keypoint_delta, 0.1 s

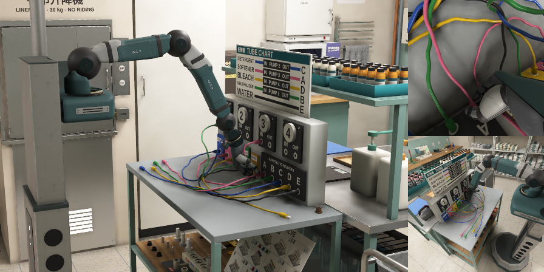R 197 653 2203, 75 59 -31, -28 70 65, 12, tips 15 28 124, 15 66 126, 6 43 74. Camera 707, 0 22 98, 100 0 0

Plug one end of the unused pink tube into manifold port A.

R499500499499504504501498498t500501500i500499500m500500501
